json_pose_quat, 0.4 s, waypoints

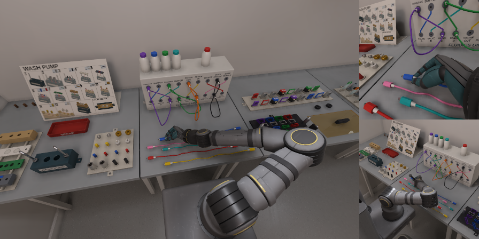R 419 140 38, -2 78 -63, 100 -3 -7, 0, tips 12 31 104, 13 47 105, 5 37 56. Base. Head -10 51. Camera 14 145 676, 62 -11 -78, -17 -98 0
{"arm": {"position": [0.419, 0.140, 0.038], "rotation": [0.321, -0.657, -0.619, -0.286], "gripper": 0.000, "thumb": [0.012, 0.031, 0.104], "index": [0.013, 0.047, 0.105], "middle": [0.005, 0.037, 0.056]}, "base": [0.000, 0.000, 0.000], "head": [-0.174, 0.889]}

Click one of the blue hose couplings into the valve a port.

{"arm": {"position": [0.403, 0.136, 0.066], "rotation": [0.331, -0.663, -0.628, -0.237], "thumb": [0.013, 0.035, 0.103], "index": [0.014, 0.043, 0.104]}}
